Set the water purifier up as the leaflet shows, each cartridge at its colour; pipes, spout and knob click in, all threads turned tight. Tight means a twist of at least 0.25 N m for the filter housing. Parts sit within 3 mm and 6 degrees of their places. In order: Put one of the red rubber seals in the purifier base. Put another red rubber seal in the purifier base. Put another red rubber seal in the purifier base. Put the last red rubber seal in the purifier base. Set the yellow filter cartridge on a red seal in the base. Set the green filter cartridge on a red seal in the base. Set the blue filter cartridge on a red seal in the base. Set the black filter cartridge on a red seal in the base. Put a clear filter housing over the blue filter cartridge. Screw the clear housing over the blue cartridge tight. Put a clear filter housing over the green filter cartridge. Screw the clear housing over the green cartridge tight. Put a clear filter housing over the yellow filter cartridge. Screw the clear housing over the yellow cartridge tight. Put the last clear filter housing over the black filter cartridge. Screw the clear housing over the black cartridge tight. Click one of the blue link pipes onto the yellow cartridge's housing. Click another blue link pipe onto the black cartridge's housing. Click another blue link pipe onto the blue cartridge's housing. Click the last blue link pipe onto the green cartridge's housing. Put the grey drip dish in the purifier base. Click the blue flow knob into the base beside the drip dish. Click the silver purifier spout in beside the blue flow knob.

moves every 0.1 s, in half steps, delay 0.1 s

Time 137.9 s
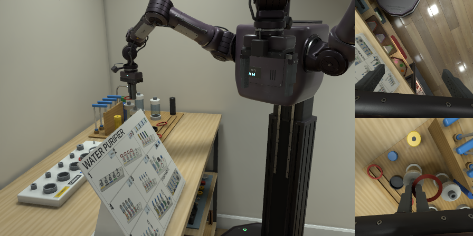C519 R442602627501600499426501567007e486501572 L552549445500600500568500427110e626477467

R462494397
R462496397
R462498397498500499500
R462498397
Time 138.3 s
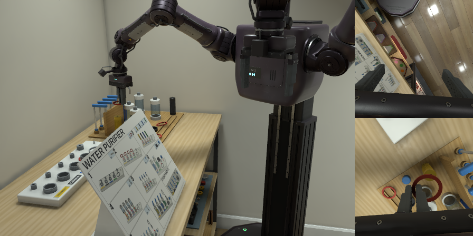C519 R435602607501600499426501567007e489501565 L552549445500600500568500427110e626477467

R463498398
R463500398
R462502397
R462504397e493512498
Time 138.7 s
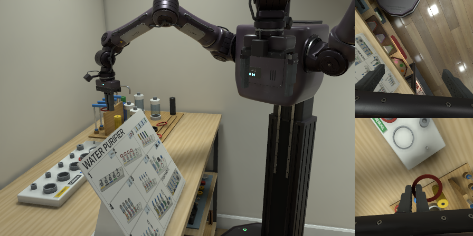C519 R424602581502600498426503567007e490503560 L552549445500600500568500427110e626477467

R463508398
R463512400498500501500
R469518411e475554495
R475522430e475564493
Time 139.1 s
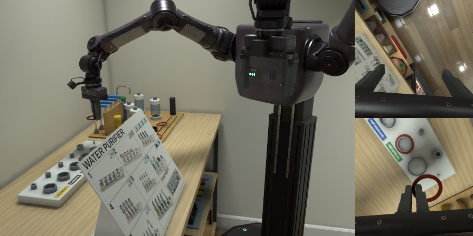C519 R417604561502600498426503567007e488506560 L552549445500600500568500427110e626477466

R484524455e479554498
R493520477e484540503
R502510493e490526501
R504502501e494514502
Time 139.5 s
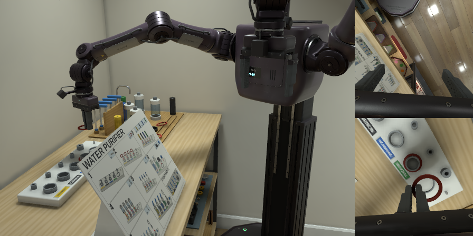C519 R412610549502600498426503567007e484517559 L552549445500600500568500427110e626477466

Re495508504
hold
hold
hold
